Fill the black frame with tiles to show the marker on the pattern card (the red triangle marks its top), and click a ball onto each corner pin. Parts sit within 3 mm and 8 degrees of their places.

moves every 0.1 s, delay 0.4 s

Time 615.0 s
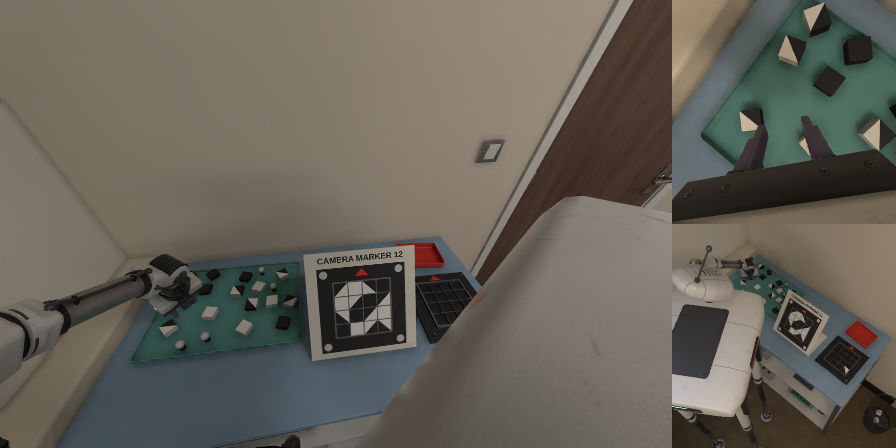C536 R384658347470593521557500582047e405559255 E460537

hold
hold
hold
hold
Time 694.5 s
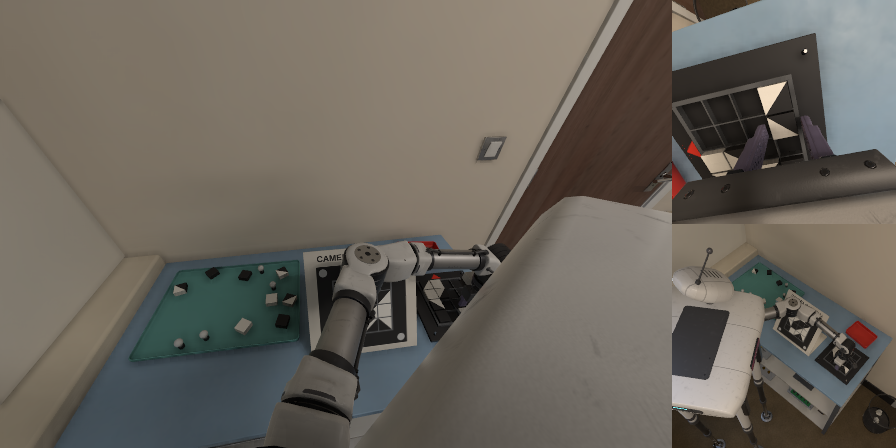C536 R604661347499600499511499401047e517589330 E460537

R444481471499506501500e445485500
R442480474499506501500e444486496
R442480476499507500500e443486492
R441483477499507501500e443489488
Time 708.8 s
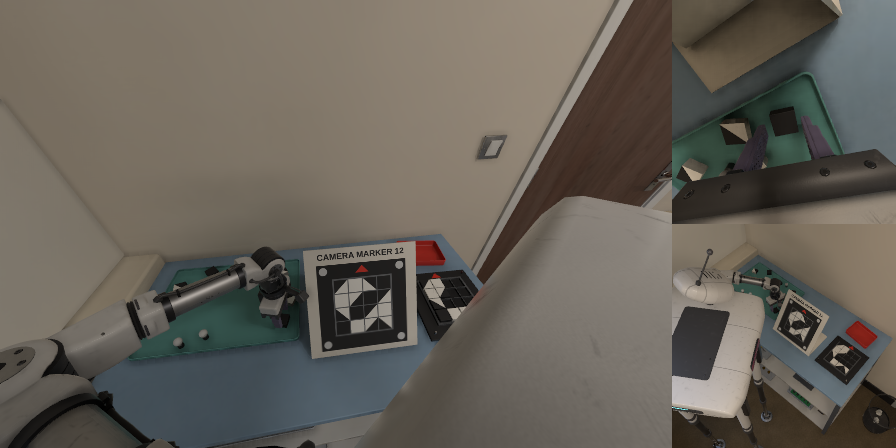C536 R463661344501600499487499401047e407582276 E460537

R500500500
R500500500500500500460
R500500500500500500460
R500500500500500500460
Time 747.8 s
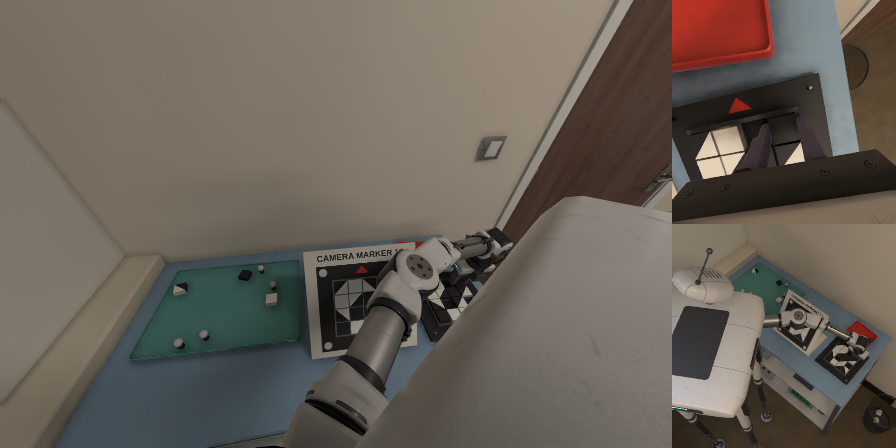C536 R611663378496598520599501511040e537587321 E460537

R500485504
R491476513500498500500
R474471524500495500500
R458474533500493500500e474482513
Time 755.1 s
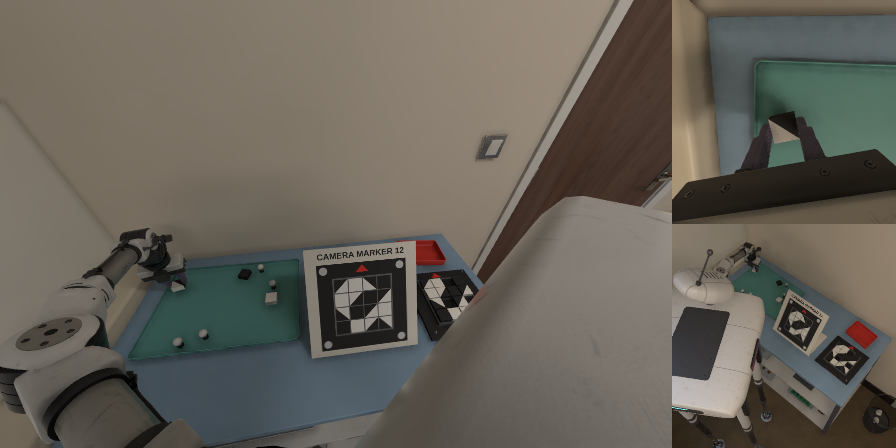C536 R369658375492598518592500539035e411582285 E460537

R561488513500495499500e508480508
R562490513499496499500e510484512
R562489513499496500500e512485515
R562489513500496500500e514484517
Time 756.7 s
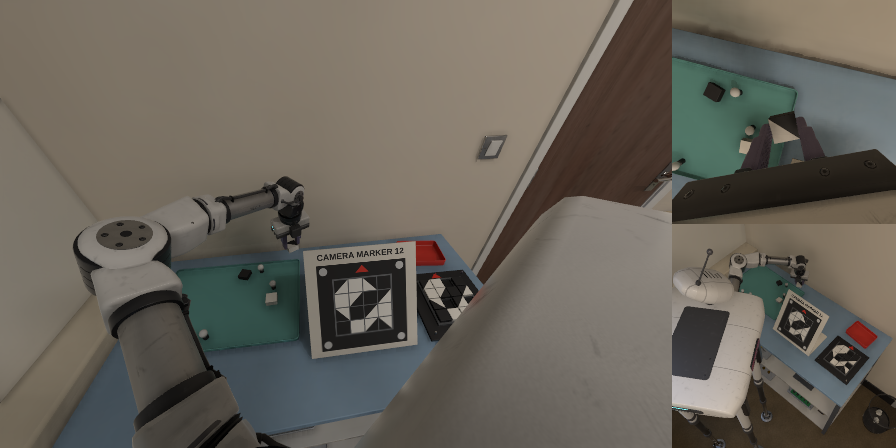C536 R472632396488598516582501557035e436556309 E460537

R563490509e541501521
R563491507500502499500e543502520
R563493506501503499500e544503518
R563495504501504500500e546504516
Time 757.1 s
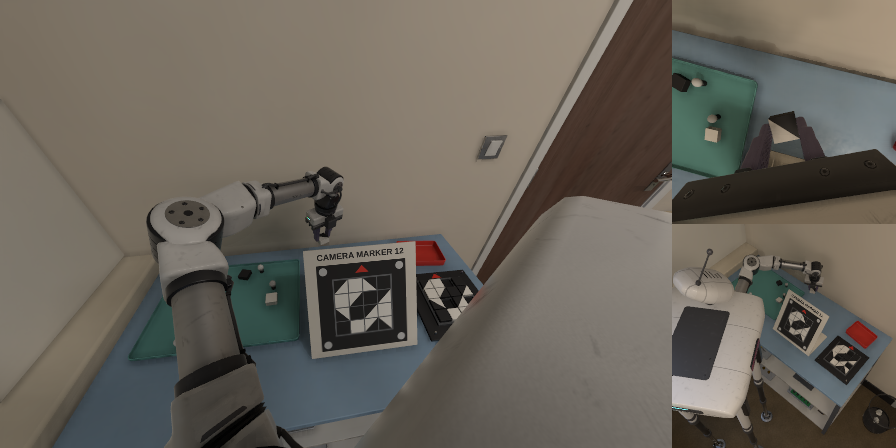C536 R495628400488598516582501557035e447555317 E460537

R564497502500504500500e547506513
R564499499500505500500e548507511
R563502496501506500500e547508509
R563506493501508500500e544510505
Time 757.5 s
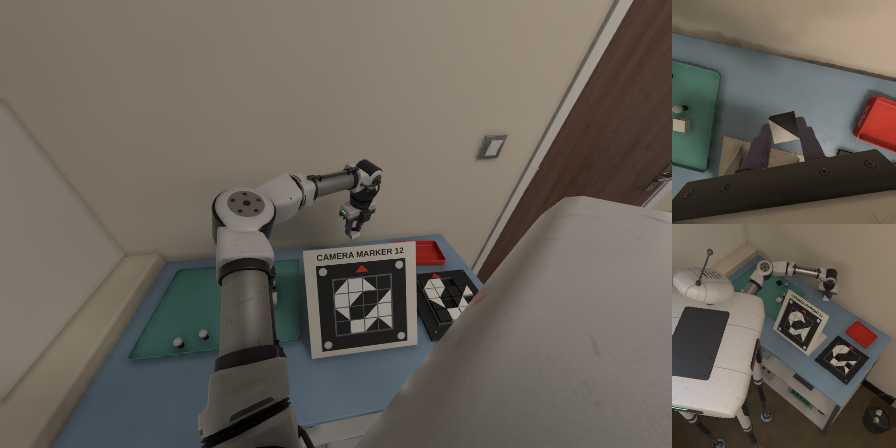C536 R521625403489598516584501555035e465556326 E460537

R561509490500509500500e544511503
R559514486500510500500e541512501
R558518482500510499500e537512499
R555521478501511499500e533513499
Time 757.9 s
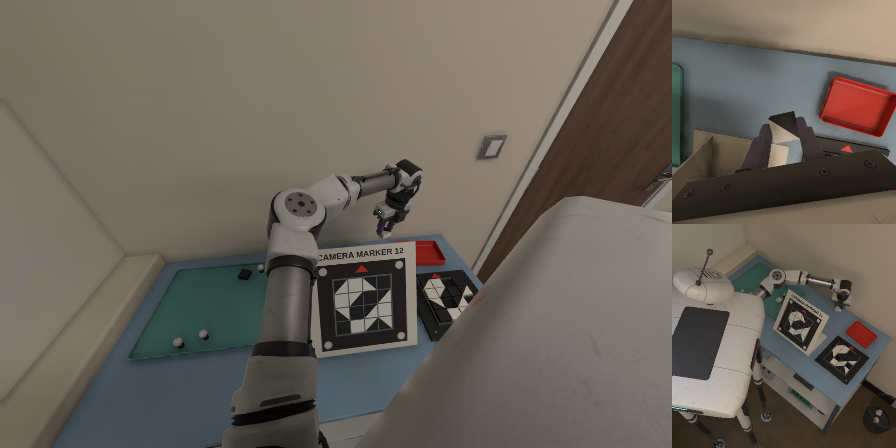C536 R548625402489598517588501548035e486559330 E460537

R552524476501511500500e531513497
R549528474500511500500e530515496
R546532473500511500500e528519496
R539536474500510500500e522519495
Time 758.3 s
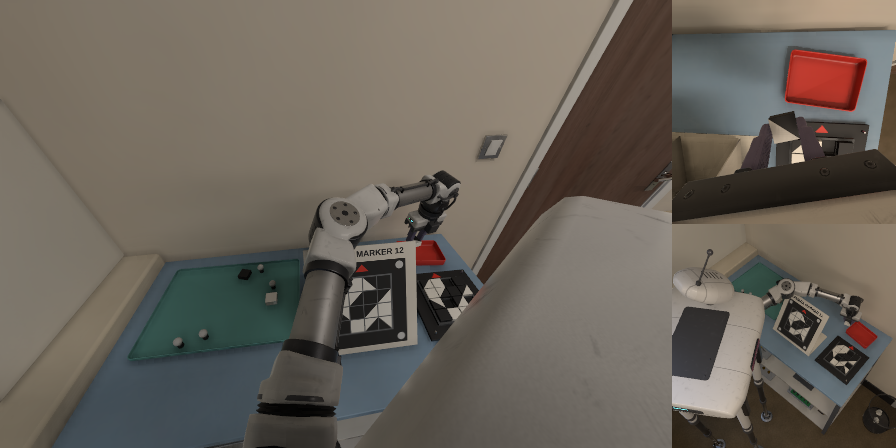C536 R573631395492598518594501535035e504563331 E460537

R531536477500509499500e520518497
R521529483500506499500
R513519489500504499500
R505509495500502500500
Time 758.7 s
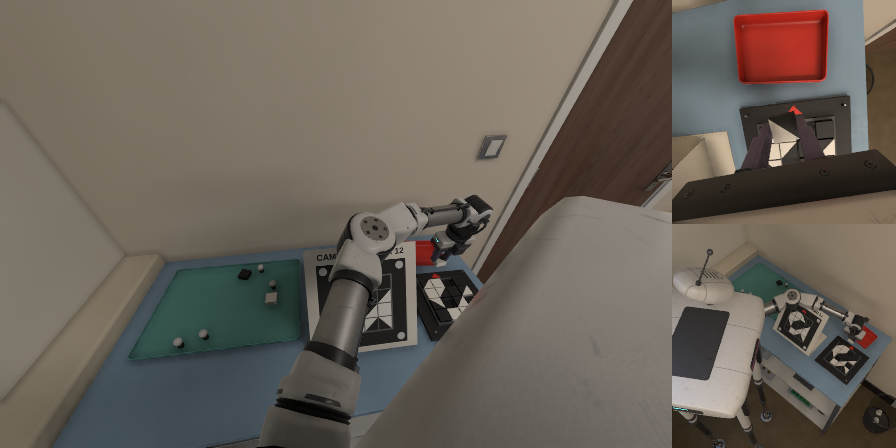C536 R593644384495598520598501519035e517570329 E460537

R502503498
hold
hold
R499504501
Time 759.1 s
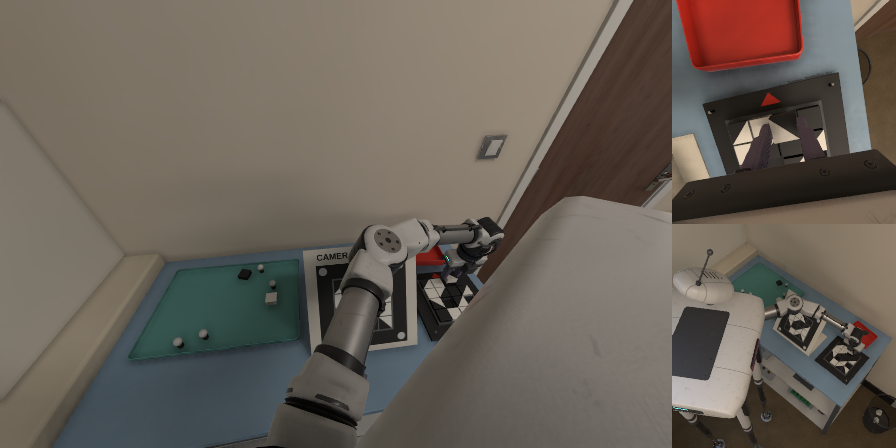C536 R601654378497598520599500511035e523577328 E460537

R499509501
R499510500
R500509500
R500507500
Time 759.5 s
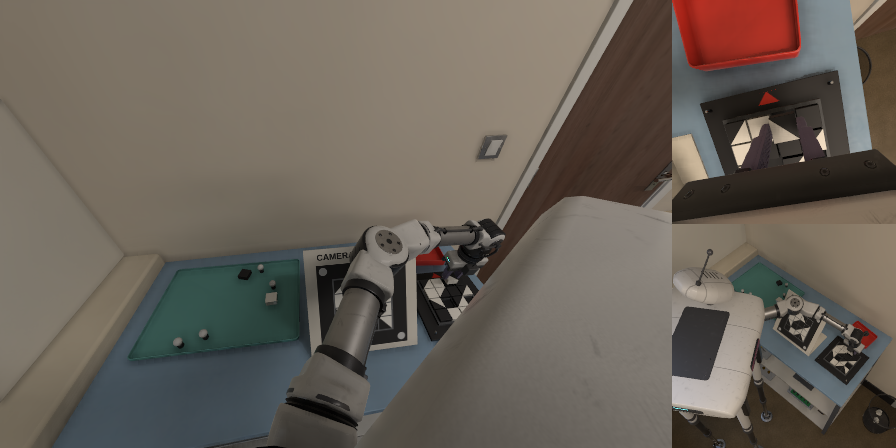C536 R601655377497598520599501511035e523577328 E460537

R500507500
hold
R500502500
hold
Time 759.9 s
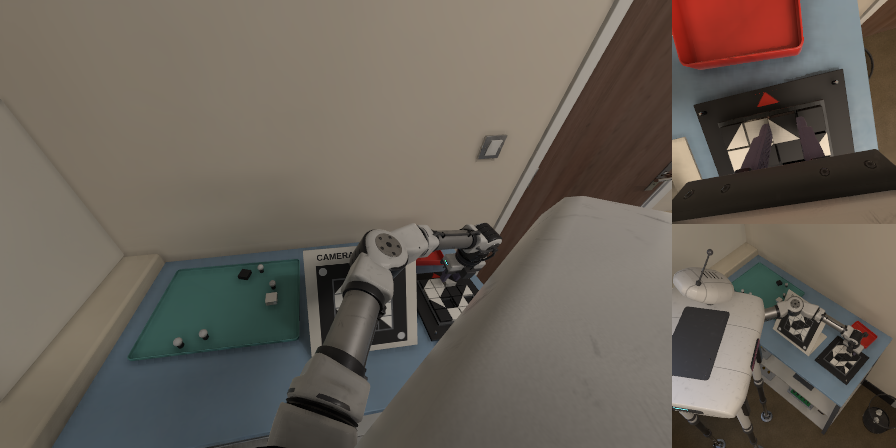C536 R601659377497598520599501511035e523579328 E460537

hold
R500500500500500500515
R500500500500500500512
hold
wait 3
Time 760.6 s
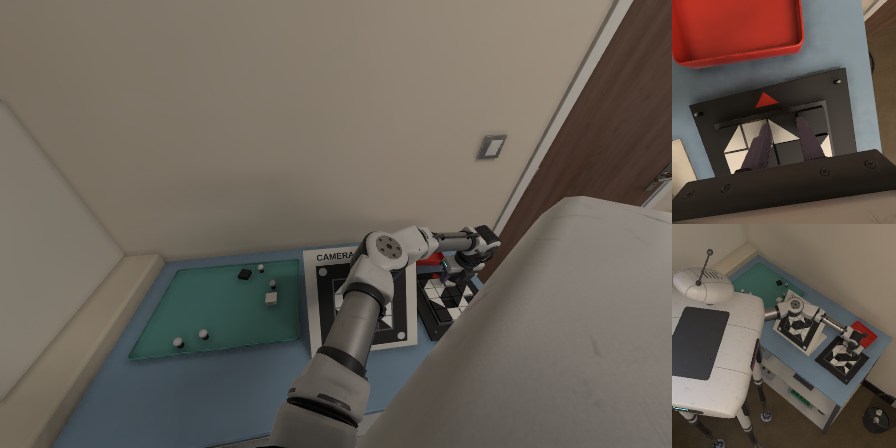C536 R601660377497598520599501511035e523581328 E460537

R499495502
R498486505500499500500
R489478514e495487502
R475475527499498500500e486485503
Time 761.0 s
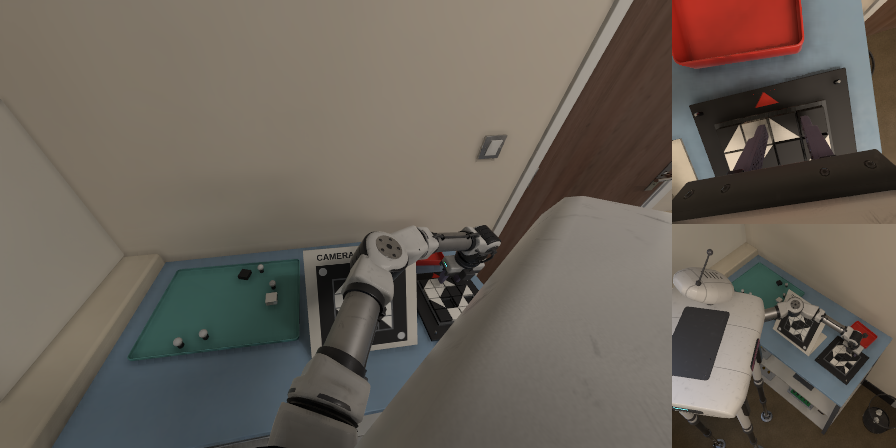C536 R601660377497598520599501511047e523581328 E460537

R461476536499498500500
R453481538499498500500
R449485536499499500500
R445488534498499500500e468495506
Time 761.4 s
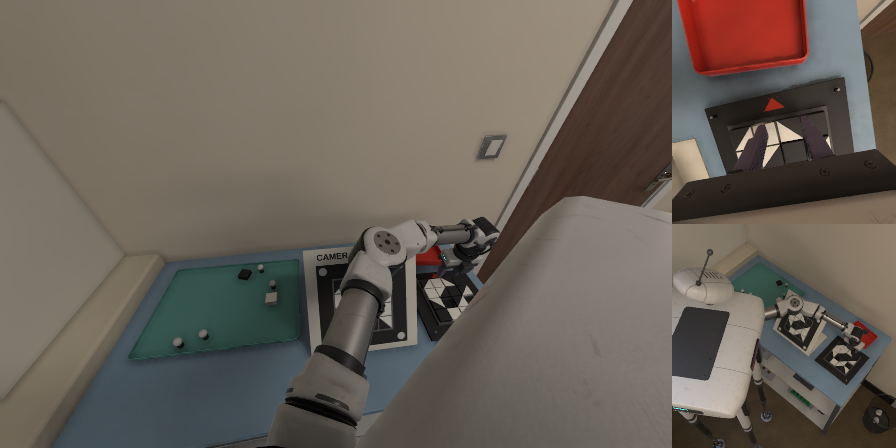C536 R596653384497598520599501513047e521576329 E460537

R442491529e465493506
R440494523498500500500e460494504
R439497517497501499500e457496503
R437500511497501499500
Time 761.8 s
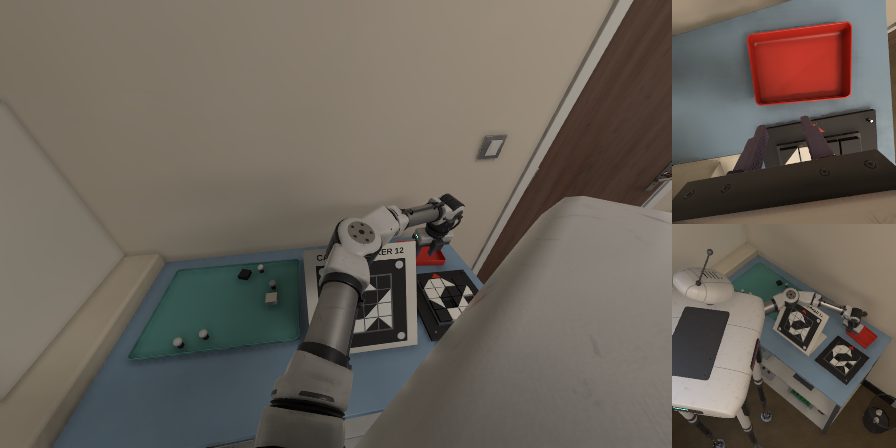C536 R578646397497598518599501514047e511575331 E460537

R436502505497502500500
R436505499497503500500
R436508494497503500500e447499491
R436509491497504500500e450497489
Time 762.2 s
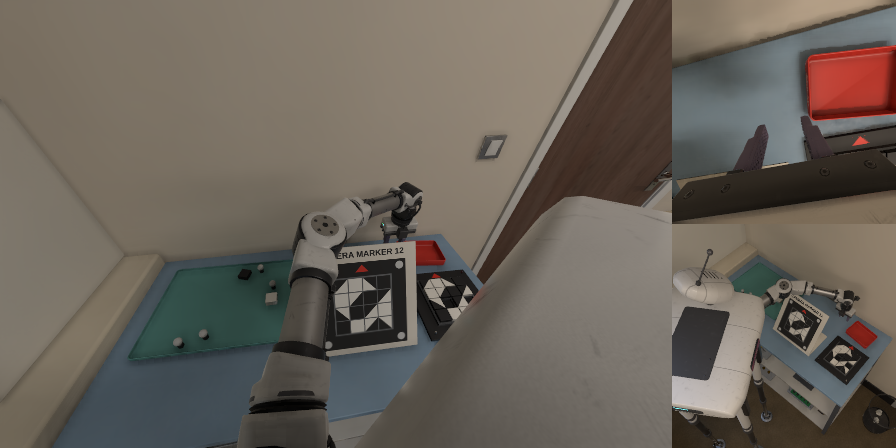C536 R553644406498599514599500514047e495572333 E460537

R437509488496504500500e452496485
R438510486496504500500e454499483
R438510485497504500500e454501480
R437510485497505500500e457502479
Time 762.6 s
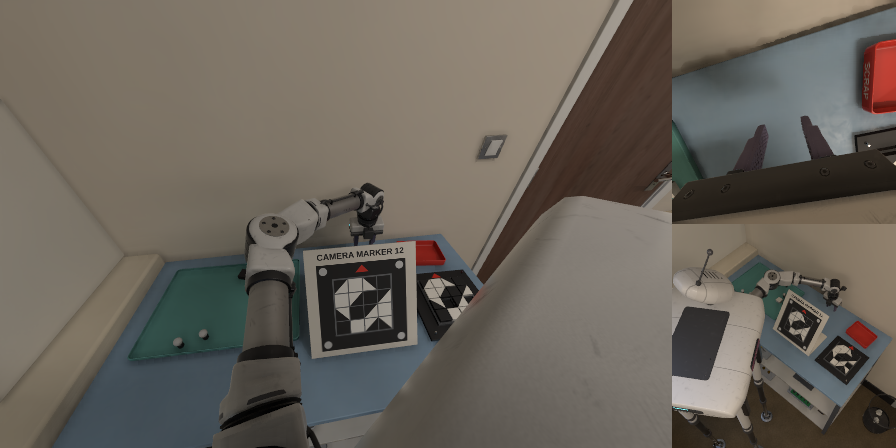C536 R526646406499599511600500510047e473572331 E460537

R437509485497505500500e460501477
R437508485497504500500e464501477
R437507486498504500500
R437505487498505500500
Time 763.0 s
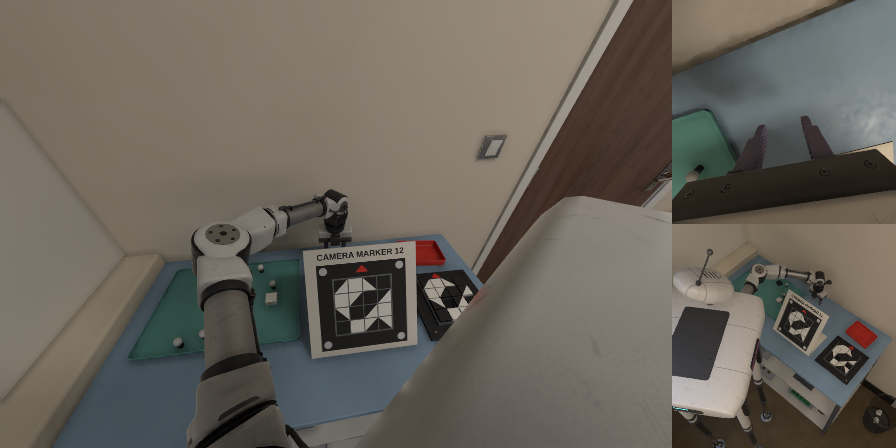C536 R496651399500600506600500502047e448572322 E460537

R437504489498505500500e474503478
R435502491498504501500e479501481
R435501492498504501500e481504481
R435500493498504500500e484505483
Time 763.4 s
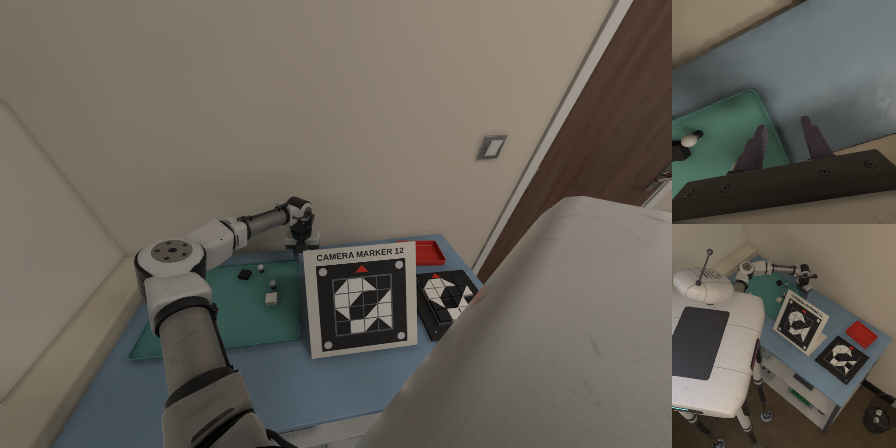C536 R470654393501600503600499495047e433573311 E460537

R437502495499504500500e488506488
R440503497499504501500e492508491
R451504499499504501500e497509497
R466503500e499507498
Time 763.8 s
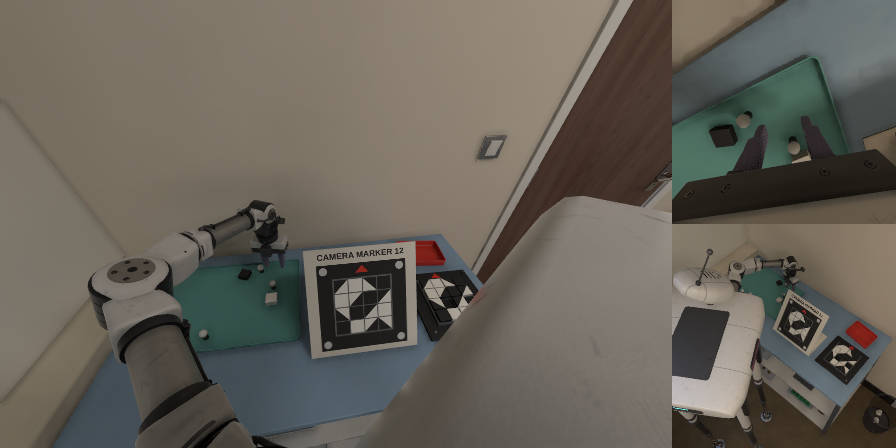C536 R442654390501600500599499489047e425574304 E460537

R482503500e500504500
R492501500
hold
hold
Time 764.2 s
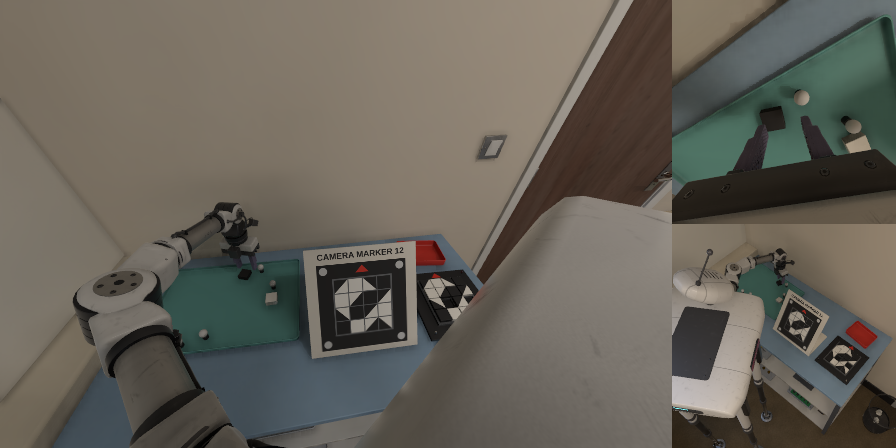C536 R423655389501600499599499484047e422577301 E460537

hold
R500506501
R500513501
R501516500
R501515499
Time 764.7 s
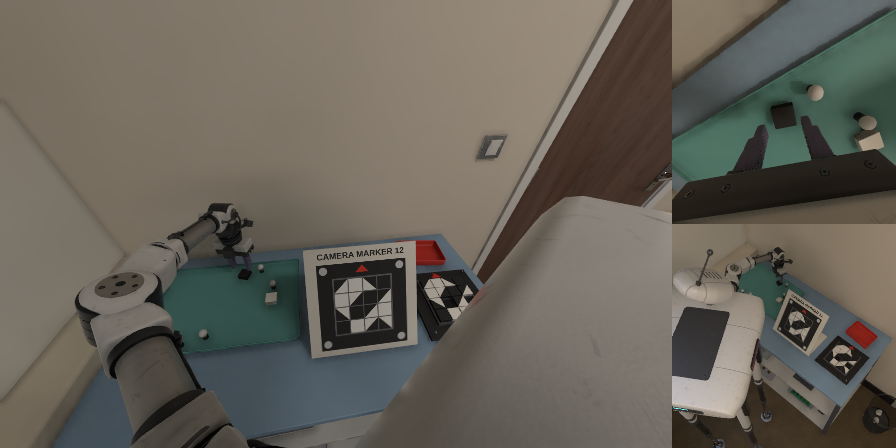C536 R420656389500600499599499484047e422578301 E460537

R500511499
R500507500
R500504501
hold
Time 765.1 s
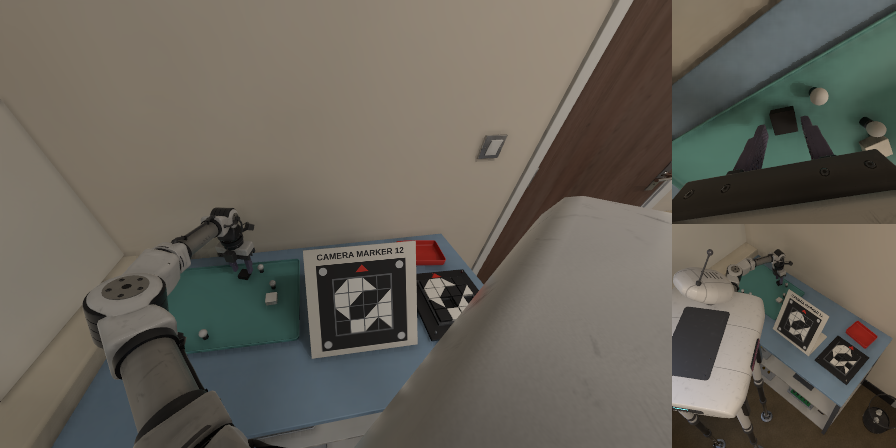C536 R420662389500600499599499484047e423581302 E460537

hold
R500500499500501500460
R500500499500501500460
R500500500500500500460
